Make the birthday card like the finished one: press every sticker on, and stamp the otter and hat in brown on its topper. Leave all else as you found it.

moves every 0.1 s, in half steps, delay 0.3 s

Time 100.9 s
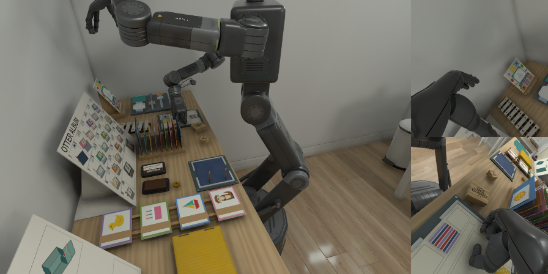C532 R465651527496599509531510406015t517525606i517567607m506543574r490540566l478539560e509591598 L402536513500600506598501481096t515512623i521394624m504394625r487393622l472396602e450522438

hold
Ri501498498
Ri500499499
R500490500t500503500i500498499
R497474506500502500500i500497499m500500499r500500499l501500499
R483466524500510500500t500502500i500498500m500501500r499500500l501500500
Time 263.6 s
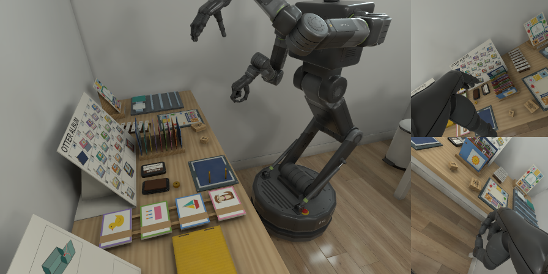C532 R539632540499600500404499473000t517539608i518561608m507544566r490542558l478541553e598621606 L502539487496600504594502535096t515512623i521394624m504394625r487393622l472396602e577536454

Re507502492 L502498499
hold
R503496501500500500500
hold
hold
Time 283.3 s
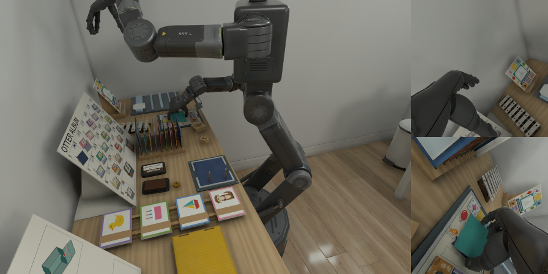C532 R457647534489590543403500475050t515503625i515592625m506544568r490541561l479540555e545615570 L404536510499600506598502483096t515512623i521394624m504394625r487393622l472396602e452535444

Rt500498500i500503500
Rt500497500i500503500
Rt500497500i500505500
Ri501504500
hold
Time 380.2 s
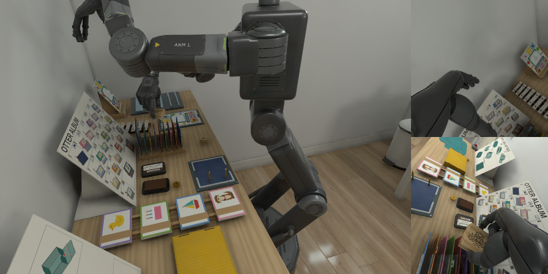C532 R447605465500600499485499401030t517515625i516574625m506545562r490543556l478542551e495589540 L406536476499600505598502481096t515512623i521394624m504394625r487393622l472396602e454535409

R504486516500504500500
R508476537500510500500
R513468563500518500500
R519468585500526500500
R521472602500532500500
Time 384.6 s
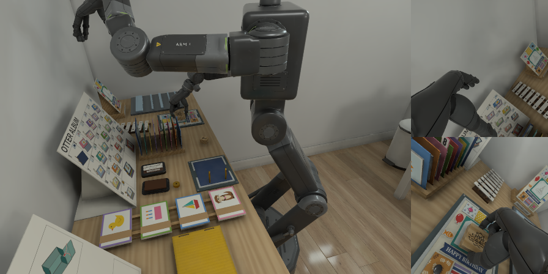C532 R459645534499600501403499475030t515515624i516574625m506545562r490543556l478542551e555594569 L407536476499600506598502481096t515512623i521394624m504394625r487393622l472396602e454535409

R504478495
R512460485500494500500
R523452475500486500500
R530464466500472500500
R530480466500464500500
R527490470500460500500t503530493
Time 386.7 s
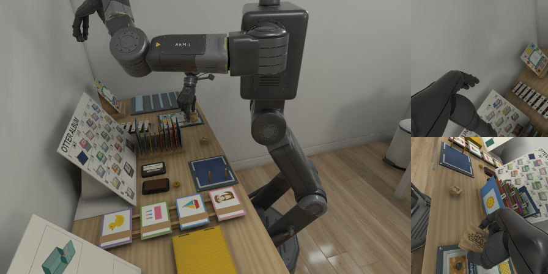C532 R477637515499600500475500403030t516515625i516574625m506545562r490543556l478542551e545583579 L406536476499600505598502481096t515512623i521394624m504394625r487393622l472396602e454535409

R518506479502460499500
R519508476502460499500
R519512476500460500500
R518516479500460500500
R515524485500458500500
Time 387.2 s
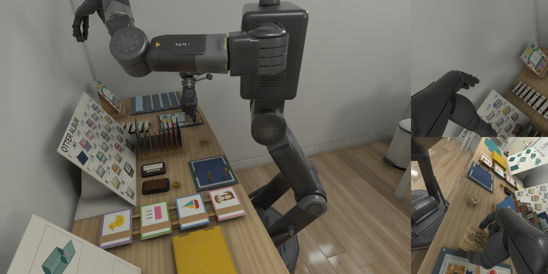C532 R481638511500600500511500401030t516515625i516574625m506545562r490543556l478542551e538586575 L406536476499600505598502481096t515512623i521394624m504394625r487393622l472396602e454535409

R511530487500460500500
R505530493500468500500
R503528496500474500500t504530493
R502516499
hold
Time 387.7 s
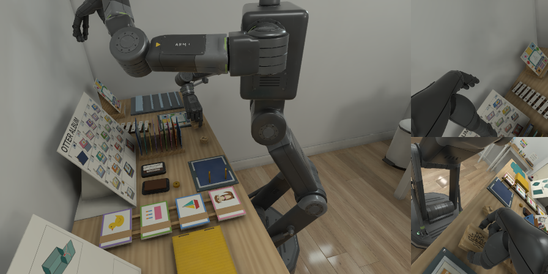C532 R485645507500600500544500410030t516515625i516574625m506545562r490543556l478542551e532590570 L406536476499600505598502481096t515512623i521394624m504394625r487393622l472396602e454535409

R504498498502500499500
hold
hold
Rt501516498i501485497
Rt499500500i500499500
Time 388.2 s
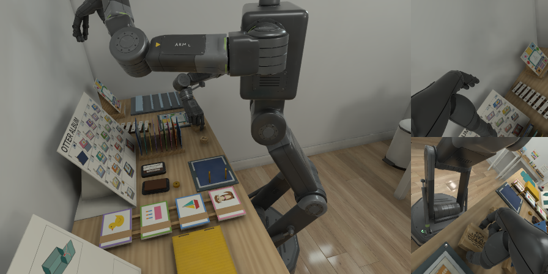C532 R485648507500600500552500415030t518514625i516574625m506545562r490543556l478542551e530591569 L406536476499600505598502481096t515512623i521394624m504394625r487393622l472396602e454535409

Rt500499500i500501500
Rt500499500i500501500
Rt500499500i500502500
Rt500498500i500502500
Rt499493500i500509500m500499504r500498504l500498503
Rt498494500m500499506r500499503l500499503
Rt498497500i499507500m500500506r500498507l501498506
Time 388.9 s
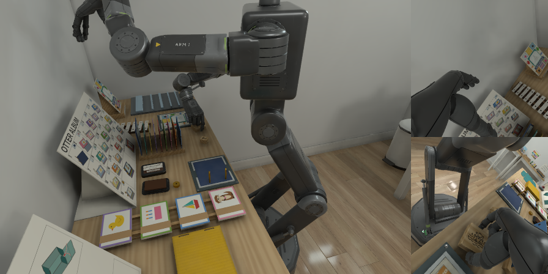C532 R485648507500600500552500415035t518512625i516577625m506545562r490543556l478542551e530591569 L406536476499600505598502481096t515512623i521394624m504394625r487393622l472396602e454535409

Rm500500506r500500504l501499503
R501492497m500500505r500500504
R501480497m500499504r500500502l500500502
R500464500m500499503r500500502
R502450499
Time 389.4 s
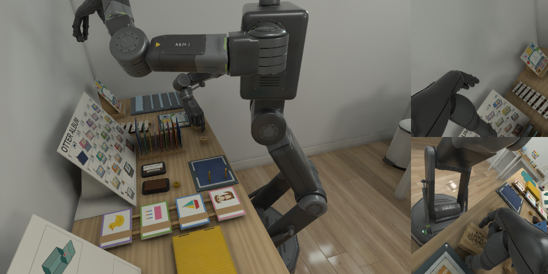C532 R485648507501600500552500415044t516506625i515586625m506544570r490541562l479540556e530591569 L406536476499600505598502481096t515512623i521394624m504394625r487393622l472396602e454535409

R501454497r500499501l500500502
R501474497r500499501
Rr500499501
Rl501500501
hold
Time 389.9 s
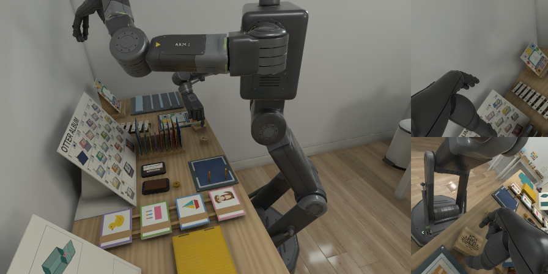C532 R485639506500600500552500415043t515507625i515586625m506543574r490541565l478539559e529589571 L406536476499600505598502481096t515512623i521394624m504394625r487393622l472396602e454535409

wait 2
R507498478500512500500t499504500i500495500
R513498460501528502500t499509500i500489500
R517496446501546502500t500510500i500489500
R517496442501558502500t500509500i500495500
R517498442498566501500t500501500i500496500
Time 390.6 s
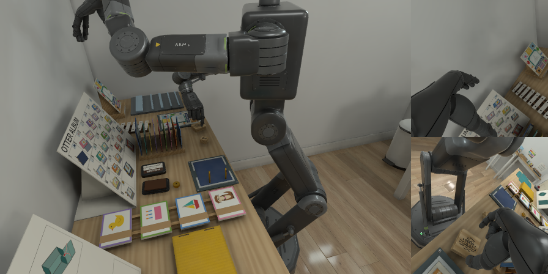C532 R486639503500600500544500410037t515510625i515581626m506543574r490540566l479539560e531590570 L406536476499600505598502481096t515512623i521394624m504394625r487393622l472396602e454535409

R515498442498566501500t501509498i502487498m500500498r500500498l500500498
R517496442498568501500t500501500i500499500m500501500r500500501l500499500e553532477
R518496439501566502500m500500501r500500501e553542463
R519498441501556502500m500500501l500500501
R515498447500544500500
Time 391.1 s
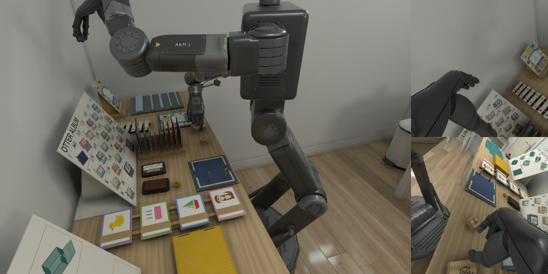C532 R489638489500600500492500400020t515521624i516568625m506544573r490540565l479539559e542595568 L406536476499600505598502481096t515512623i521394624m504394625r487393622l472396602e454535409

R510498468500526500500
R504498487
hold
hold
hold
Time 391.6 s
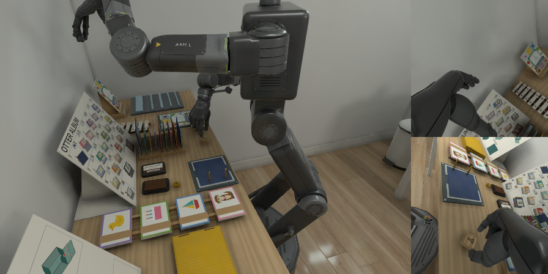C532 R492638479500600500460500408026t515518625i515574626m506544574r490540566l479539560e549603559 L407536475499600506598502481096t515512623i521394624m504394625r487393622l472396602e454535409

hold
hold
R500500500
hold
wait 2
R503526494500498500500
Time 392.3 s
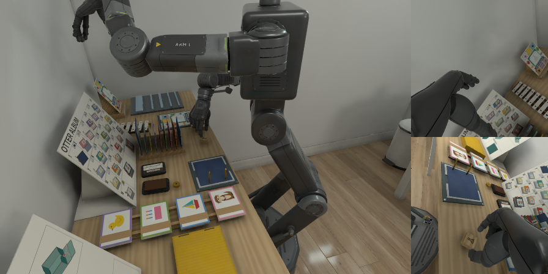C532 R492638479500600500461500408026t515518625i515574626m506544574r490540566l479539560e549603560 L406536476499600506598502481096t515512623i521394624m504394625r487393622l472396602e454535409

R503550489
R504550491500498500500
R503528496
R502512499
hold
R501500497
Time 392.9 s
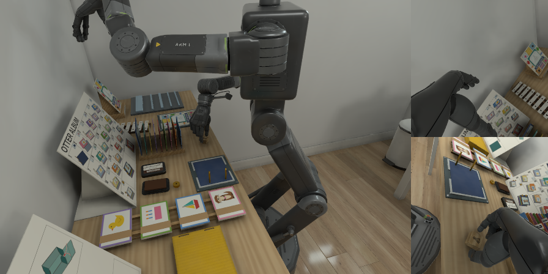C532 R492646478500600500462500408026t515518625i515574626m506544574r490540566l479539560e551604558 L406536476499600505598502481096t515512623i521394624m504394625r487393622l472396602e454535409

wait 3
Rt500508500i500494500
Rt500514500i500488500
Rt500513500i500487500
Rt500506499i500495499r500500499
Rt501514495i502486495m500500498r500500498l500500498
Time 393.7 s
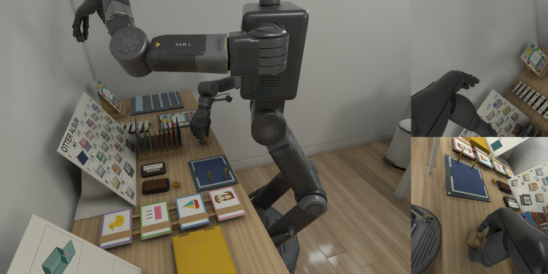C532 R492648478500600500462500408020t515522625i515571626m506543574r490540566l479539560e551604558 L406536476499600505598502481096t515512623i521394624m504394625r487393622l472396602e454535409

Rt503525491i504477491m500500497r500500497l501500497
Rt503528489i505473489m500500497r500500497
Rt503529489i505473489m500500497r500500497l501501497
R502490499m500500497r500500497
R501478497i501472489m500500497r500500497l500500498
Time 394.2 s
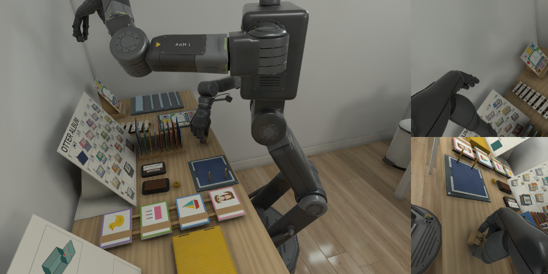C532 R492648478500600500462500408011t515529624i515566625m506544572r490540564l479539558e551604558 L406536476499600506598502481096t515512623i521394624m504394625r487393622l472396602e454535409

R494462489t507527490i498472488m500500497r500500497l500500498
R485446476500502500500
R478434457500508500500t508528489i505473489m500500497r500501497l500501498
R472428438500512500500
R475440418500514500500t504528489i502472488m500500497l500501498
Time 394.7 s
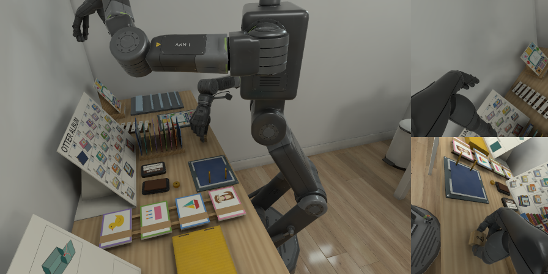C532 R492643477500600500462500408010t514529624i515566625m506544567r491540560l479540554e548605557 L407536476499600505598502481096t515512623i521394624m504394625r487393622l472396602e454535409

R485462402500516500500t506527490i493472488m500501498r499501499
R480484397500520500500t510526490l500501499
R459494400500522500500t508528489i505473489m500501499r499501499
R438498411501522502500e455514393
R425498417501522502500t502528489r500502499
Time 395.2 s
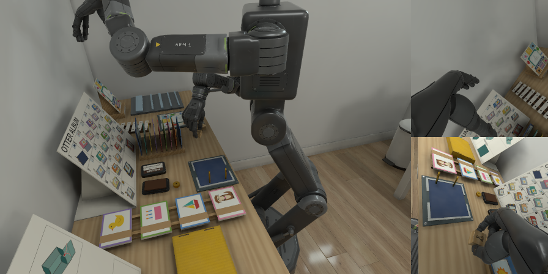C532 R486630459500600500451500413011t516529624i516566625m506544563r490541557l478541552e536613535 L406536476499600505598502481096t515512623i521394624m504394625r487393622l472396602e454535409

R422498419500522500500i497472488
R420498420498522501500e437482422
R421500422499520503500t506528489i496471487e418468446
R422504424499520503500t508528489e404454462
R425512426499518503500e405446469
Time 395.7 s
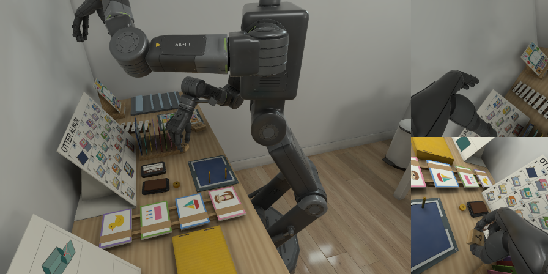C532 R469629437501600501435501424011t515530624i524565626m506545563r490543556l478542551e522614511 L406536475499600506598502481096t515512623i521394624m504394625r487393622l472396602e454535409

R433522431498516501500i500472488e413442471
R446532445498512501500e431450475
R466536461498508501500e455464483
R482530478t501528490i504474490e476478488
R494514492498502501500t499528490e489490497
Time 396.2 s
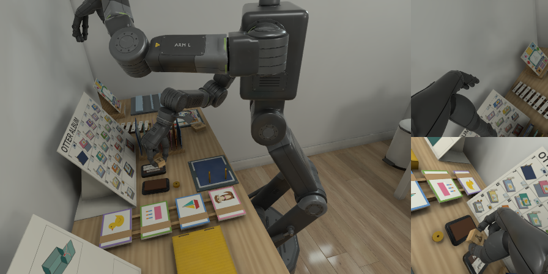C532 R450633418500600501424501435011t521529624i517565625m506545563r490543556l478542551e500601502 L406536475499600506598502481096t515512623i521394624m504394625r487393622l472396602e454535409

hold
Rt497527490i503473489
hold
hold
hold
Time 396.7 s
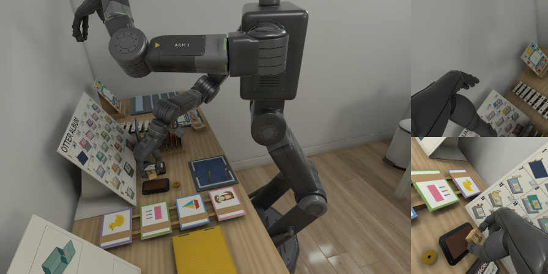C532 R446638413500600501422500437011t522530624i516566625m506545563r490543556l478542551e497598500 L406536475499600506598502481096t515512623i521394624m504394625r487393622l472396602e454535409

hold
R502498504t497527489
hold
hold
hold
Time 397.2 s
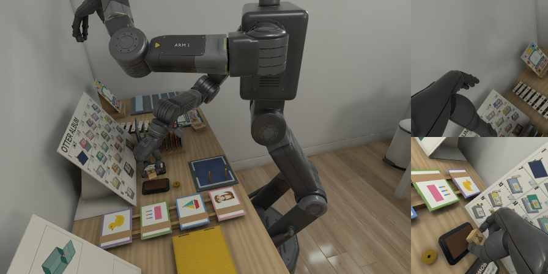C532 R446638413500600500423500437011t521530624i515566625m506545563r490543556l478542551e497598500 L406536475499600506598502481096t515512623i521394624m504394625r487393622l472396602e454535409

R508506494500492500500e488492504
R511514487500484500500e480482508
R512518485500478500500e472476510
R513516486500480500500e472474508
R509516491500486500500e480480506
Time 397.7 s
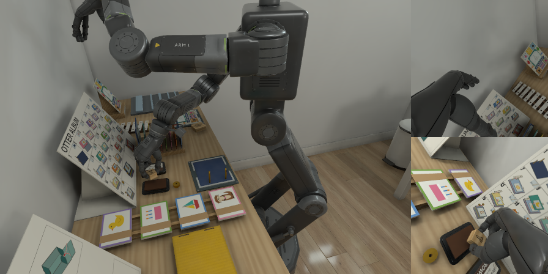C532 R447639412500600501426500433011t517529624i515566625m506545563r490543556l478542551e495597501 L406536475499600506598502481096t515512623i521394624m504394625r487393622l472396602e454535409

R505514497e488488504
R503512501e491492505
R501508502t500528490i505472489e491492505
R501506502e490490503
R501508502e490490503
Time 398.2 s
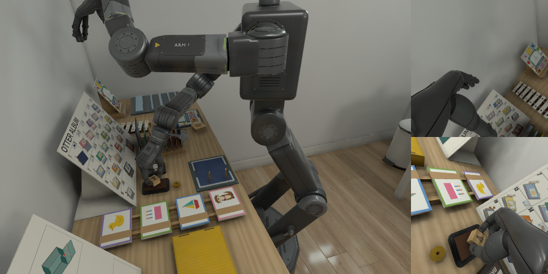C532 R449644410500600501433500426011t517529624i515566625m506545563r490543556l478542551e491592503 L406536475499600506598502481096t515512623i521394624m504394625r487393622l472396602e454535409

Re495494503
hold
hold
R502496504
R502482504e486482507
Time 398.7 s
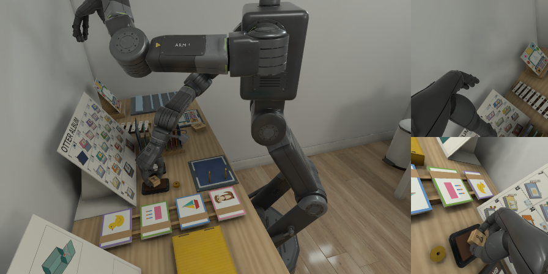C532 R449644410500600500433500426011t516529624i515565625m506545563r490543556l478542551e489590503 L406536475499600506598502481096t515512623i521394624m504394625r487393622l472396602e454535409

R501462502e473468509
R503442501e472464510
R504426500e471462509
R504414500e463448508
R502418499e465446507
R501432502
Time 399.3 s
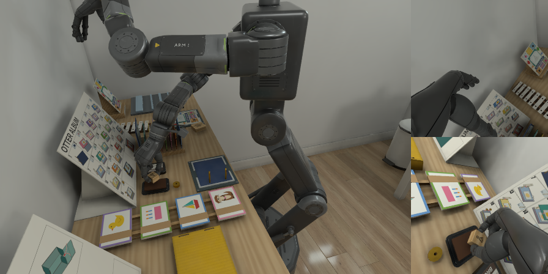C532 R449636410500600501433500426011t514529624i515565625m506545563r490543556l478542551e483584505 L406536475499600506598502481096t515512623i521394624m504394625r487393622l472396602e454535409

R501458502
hold
hold
hold
B500499499
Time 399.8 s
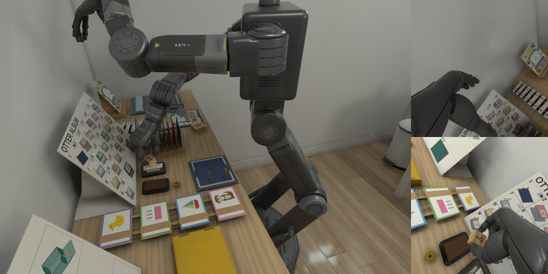C532 R449621410500600501433500426011t514529624i515565625m506545563r490543556l478542551e478576506 L406536475499600506598502481096t515512623i521394624m504394625r487393622l472396602e454535409

B500496489
B500490472
R503496505 B500484455
B499481448
B499482451
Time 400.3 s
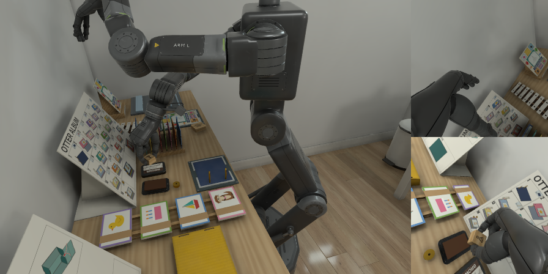C532 R447621414500600501431501428011t514529624i515565625m506545563r490543556l478542551e480576510 L407536481499600506597502478096t515512623i521394624m504394625r487393622l472396602e453535414

B500487465
B500494483
hold
hold
hold
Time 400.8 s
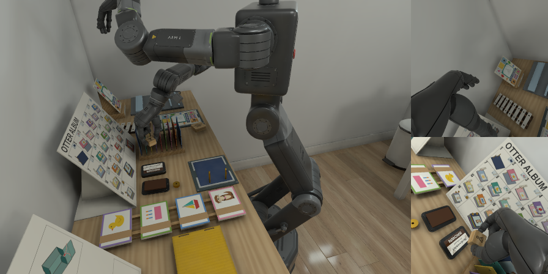C532 R445620439500600500421500439011t514529624i515565625m506545563r490543556l478542551e490576527 L415536511500600505593502464096t515512623i521394624m504394625r487393622l472396602e449535436

hold
hold
hold
hold
hold
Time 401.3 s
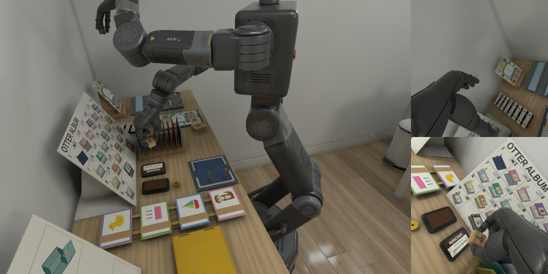C532 R444621437500600501421500439011t514529624i515565625m506545563r490543556l478542551e490576526 L414536508500600506593502464096t515512623i521394624m504394625r487393622l472396602e449535435

hold
hold
R505482513e492480515
R506466529e485462532
R508446545e486456550
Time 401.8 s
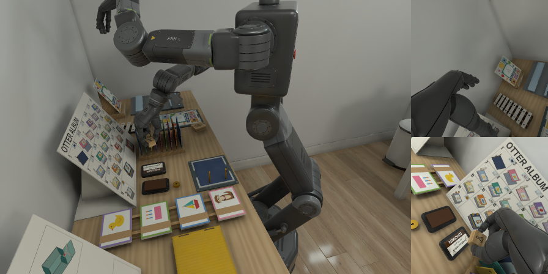C532 R444621437500600501421500439011t514529624i515565625m506545563r490543556l478542551e490576526 L414536508500600506593502464096t515512623i521394624m504394625r487393622l472396602e449535435

R514436558e495464559
R525430570e504468572
R540436581
R549460590
R549482598
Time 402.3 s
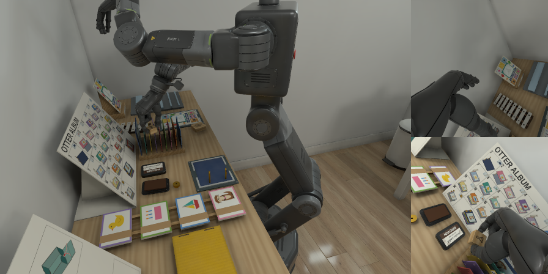C532 R447608448500600500421500439011t514529624i515565625m506545563r490543556l478542551e488567539 L414536508500600506593502464096t515512623i521394624m504394625r487393622l472396602e449535435

R534496604502508499500
R515500607502518499500
R502500594499528498500t504528489e543496565
R497500581499536498500e536494551
R495498568500540500500e527496534
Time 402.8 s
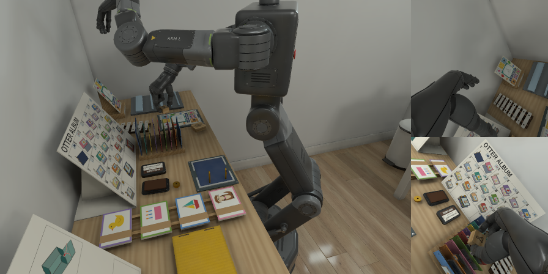C532 R455603473499600501418500443011t514529624i515565625m506545563r490543556l478542551e498565562 L414536509500600506593502464096t515512623i521394624m504394625r487393622l472396602e449535435

R494498562502540499500e524504524
R496500556502540499500e521508518
R496500554502540499500e517504516
R497504551500540500500
R497504551501540502500
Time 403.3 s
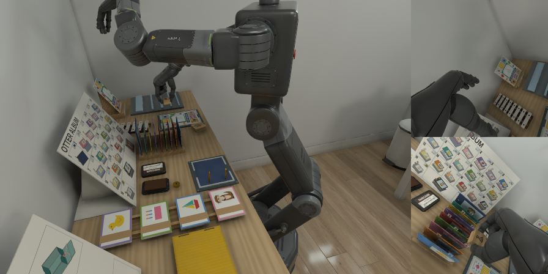C532 R454603491500600500404500473011t515529624i515566625m506545563r490543556l478542551e506566571 L414536509500600506593502464096t515512623i521394624m504394625r487393622l472396602e449535435

R498510548500540500500
R499512546502540499500
R500518543502540499500
R501520540501540502500
R501524540500540500500
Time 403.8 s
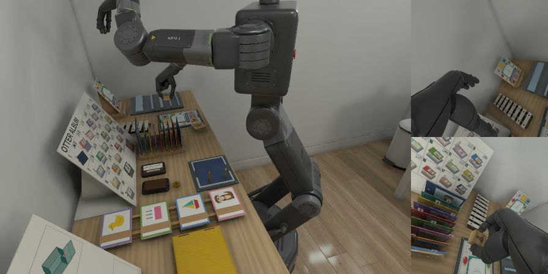C532 R453605504500600500400500508011t515529624i515566625m506545563r490543556l478542551e510568574 L414536509500600506593502464096t515512623i521394624m504394625r487393622l472396602e449535435

R502526538500540500500e506514499
R502530535502538499500e504514495
R503532532502538499500e505518493
R504536529500540500500e505522488
R505540527501540502500
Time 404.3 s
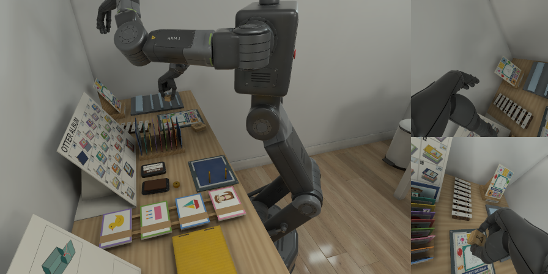C532 R453612514500600500409500542011t515529624i515566625m506545563r490543556l478542551e513572574 L414536509500600506593502464096t515512623i521394624m504394625r487393622l472396602e449535435

R503542528501540502500
R504542529502540499500
R505546531500540500500
R505548531500540500500
R507554535500540500500
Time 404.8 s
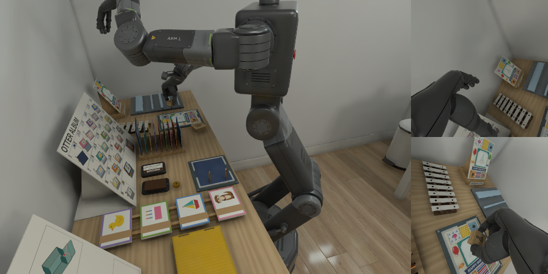C532 R454623522500600500429500571011t515529624i515566625m506545563r490543556l478542551e515579571 L414536509500600506593502464096t515512623i521394624m504394625r487393622l472396602e449535435

R505556536502538499500
R507554535501532502500e511518492
R506544529501524502500
R505526518500512500500
R501508506500504500500
